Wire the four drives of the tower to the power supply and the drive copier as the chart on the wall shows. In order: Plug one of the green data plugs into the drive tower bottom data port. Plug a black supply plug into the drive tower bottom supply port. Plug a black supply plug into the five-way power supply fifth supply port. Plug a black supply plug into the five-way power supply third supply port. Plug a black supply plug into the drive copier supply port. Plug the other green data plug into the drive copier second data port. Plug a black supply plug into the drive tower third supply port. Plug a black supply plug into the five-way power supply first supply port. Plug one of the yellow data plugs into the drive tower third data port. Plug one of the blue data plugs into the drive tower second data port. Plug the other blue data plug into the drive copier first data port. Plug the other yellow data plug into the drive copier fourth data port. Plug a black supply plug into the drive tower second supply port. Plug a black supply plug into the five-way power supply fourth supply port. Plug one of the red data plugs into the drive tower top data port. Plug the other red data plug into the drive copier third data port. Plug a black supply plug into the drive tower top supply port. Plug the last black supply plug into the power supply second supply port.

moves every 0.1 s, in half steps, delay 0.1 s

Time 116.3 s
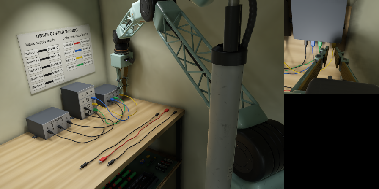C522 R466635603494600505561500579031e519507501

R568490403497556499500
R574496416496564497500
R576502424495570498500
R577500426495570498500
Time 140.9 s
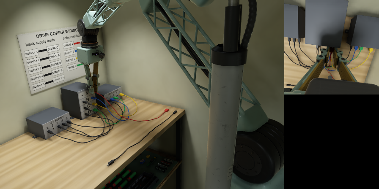C522 R429616559494600504557500582016e504487471

R498484501500500500505
R504470500500502500524
R527462500501514502500
R555476502501530502500
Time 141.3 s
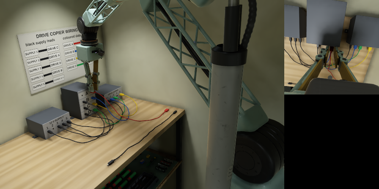C522 R429611559495600504559500581021e504487471

R586492502500546500500
R610500501499558498500
R621516500499558498500
R623530499499554498500
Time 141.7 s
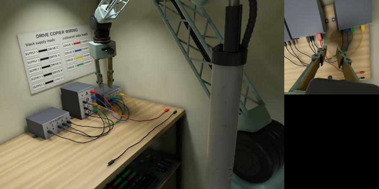C522 R449610559496600506584500554040e514478467

R623538499499552498500
R623540499499550498500
R623542499498550496500
R624542498498550496500
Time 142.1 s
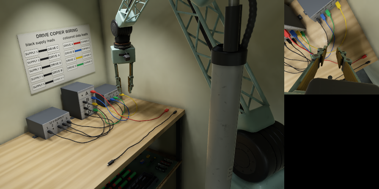C522 R476619559497600507598501518040e527472466

R623542499498548496500
R623540499498548496500
R621542500500550496500
R621542500500550496500
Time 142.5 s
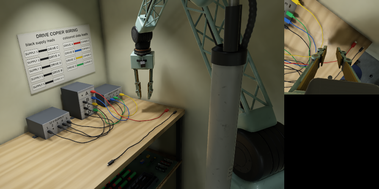C522 R503628558500600507598502480040e539469468

R609542499500546496500
R594540500498542496500
R567532500500532496500
R543524501500520496500
